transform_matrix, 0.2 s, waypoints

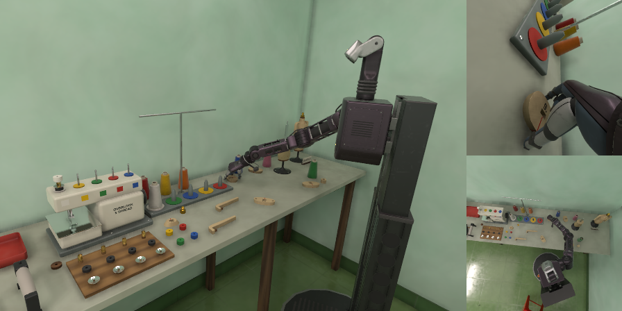R 642 -243 13, 29 -32 -90, 77 63 2, 51, tips 12 -4 105, 13 83 106, 5 37 62, -8 34 56, -18 33 50. Base. Camera 107 1169 625, 34 -89 -30, -93 -37 5
matrix: -0.566 0.773 0.286 0.642 0.706 0.634 -0.315 -0.243 -0.425 0.023 -0.905 0.013; gripper: 0.051; thumb: 0.012 -0.004 0.105; index: 0.013 0.083 0.106; middle: 0.005 0.037 0.062; ring: -0.008 0.034 0.056; little: -0.018 0.033 0.050
base: 0.000 0.000 0.000

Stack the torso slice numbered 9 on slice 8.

matrix: -0.568 0.774 0.282 0.641 0.707 0.633 -0.314 -0.243 -0.421 0.022 -0.907 0.013; gripper: 0.050; thumb: 0.012 -0.002 0.105; index: 0.013 0.081 0.105; little: -0.018 0.033 0.049
